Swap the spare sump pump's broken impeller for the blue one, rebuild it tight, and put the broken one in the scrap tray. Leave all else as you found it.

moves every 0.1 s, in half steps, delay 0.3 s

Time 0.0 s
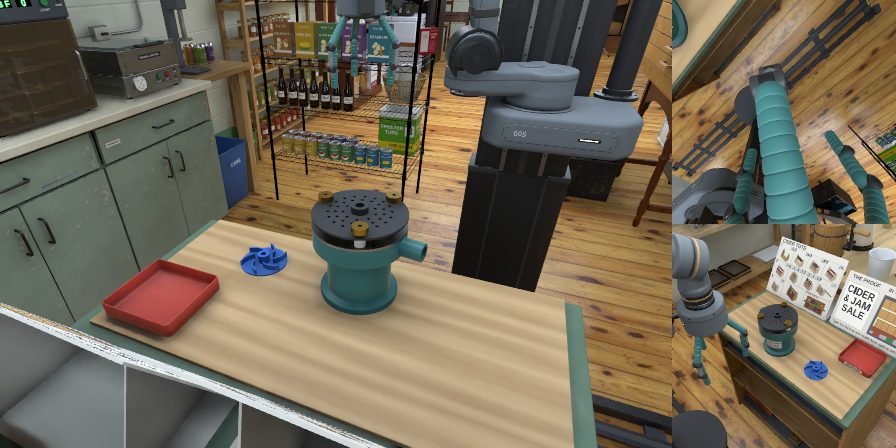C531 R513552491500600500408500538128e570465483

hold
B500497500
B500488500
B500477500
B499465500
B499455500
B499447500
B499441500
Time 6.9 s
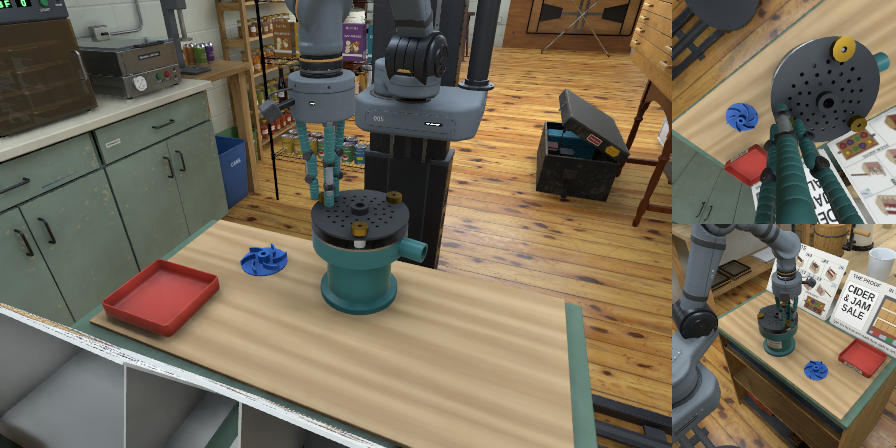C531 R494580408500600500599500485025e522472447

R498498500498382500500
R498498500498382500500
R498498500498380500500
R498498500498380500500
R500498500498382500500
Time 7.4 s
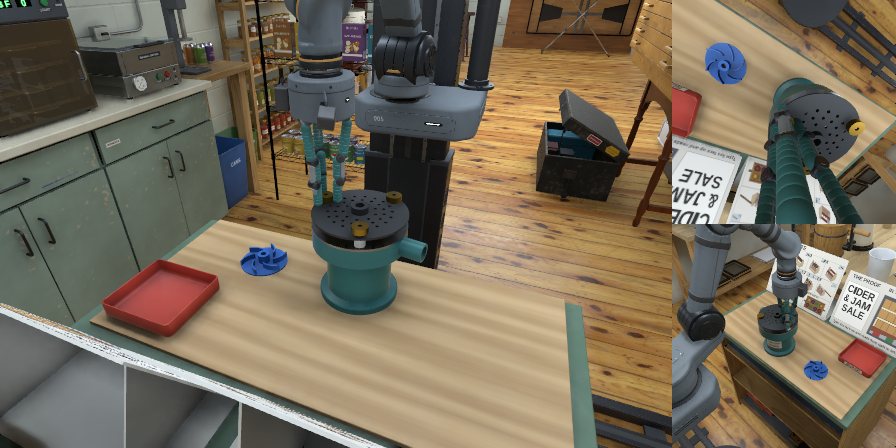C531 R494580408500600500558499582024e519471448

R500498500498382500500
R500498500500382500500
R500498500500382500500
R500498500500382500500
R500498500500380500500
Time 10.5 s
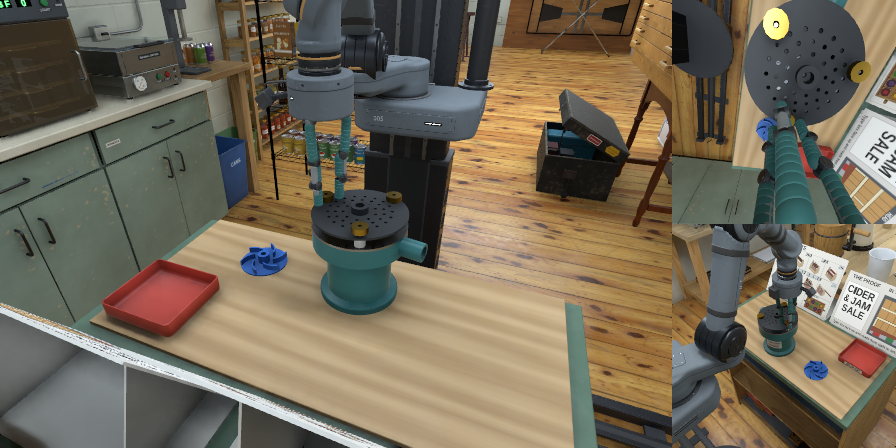C531 R494580408500600500548500412033e506471454

R500500500500618500500
R500500500500618500500
R500500500500620500500
R500500500502620500500
R502500500502618500500
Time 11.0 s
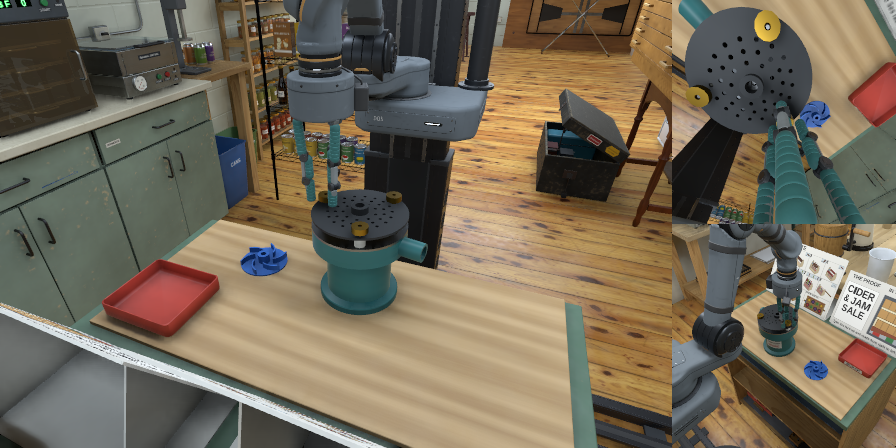C531 R494580408500600500442500418033e508470453

R500500500500618500500
R500500500500618500500
R500500500500620500500
R500500500502620500500
R500500500502618502500
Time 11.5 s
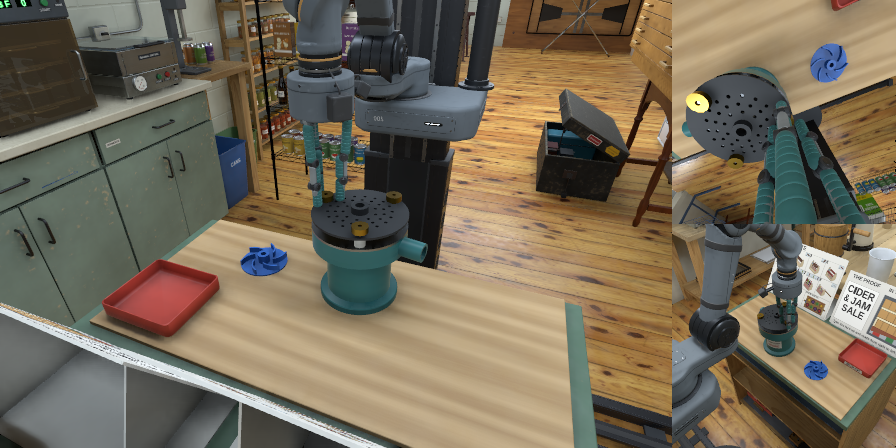C531 R494580408501600500401501516033e512470451

R500500500500618502500
R500500500500618500500
R500500500500618500500
R500500500502610500500
R500500500502570500500
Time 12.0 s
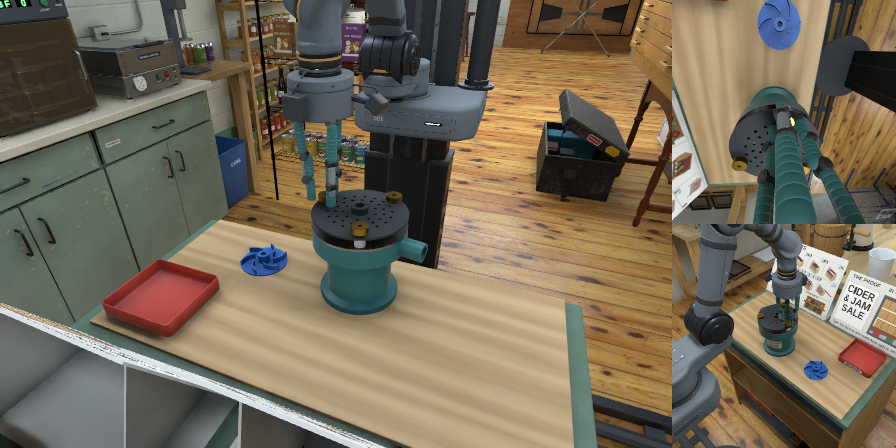C531 R494580408500600500471500596033e515470450

R500500500500526502500
hold
hold
R500500500500494500484
R500500500500484500500
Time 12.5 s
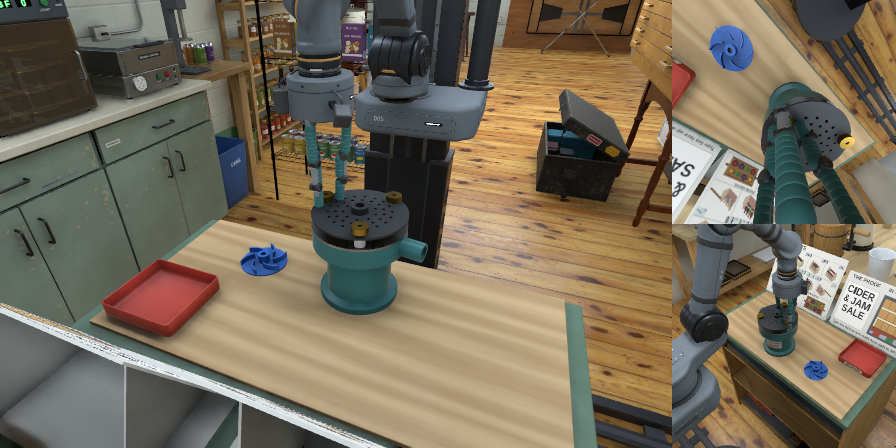C531 R494580408500600500545500589033e518470449

R500500500500446500500
R500500500500404500500
R500500502500384500500
R500498502500382500500
R500498502500382500500
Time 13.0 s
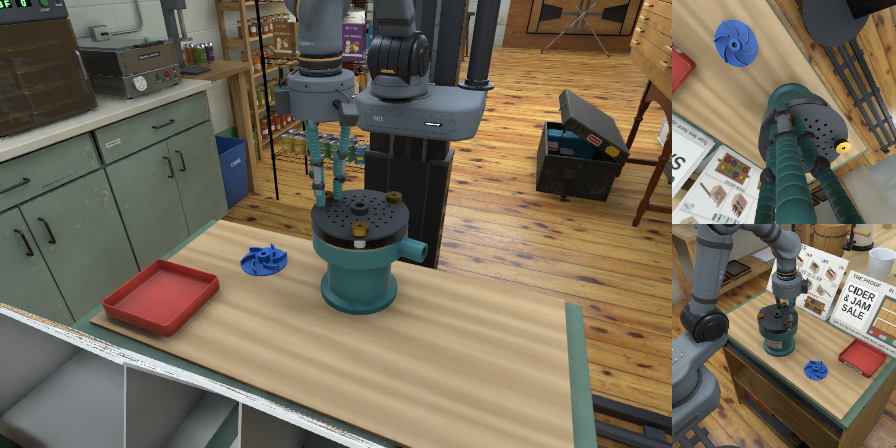C531 R494580408500600500528500596026e518470449

R500498502500380500490
R498498502500380500500
R498498502500382500500
R498498502500382500500
R498498502500380500500
